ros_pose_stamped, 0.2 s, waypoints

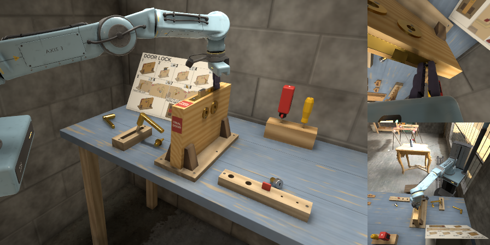R 804 76 239, 14 2 -99, 15 99 4, 7. Base. Camera 353 -684 486, 36 83 -42, 92 -38 5
pose: {position: {x: 0.8043, y: 0.0758, z: 0.2388}, orientation: {x: 0.076, y: 0.995, z: 0.017, w: 0.067}}
gripper: {position: 0.0073}
base: {forward: 0.0000, left: 0.0000, turn_left: 0.000}

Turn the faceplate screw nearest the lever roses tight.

pose: {position: {x: 0.8039, y: 0.0728, z: 0.2369}, orientation: {x: 0.346, y: 0.936, z: 0.034, w: 0.058}}
gripper: {position: 0.0000}
base: {forward: -0.0002, left: -0.0002, turn_left: 0.000}
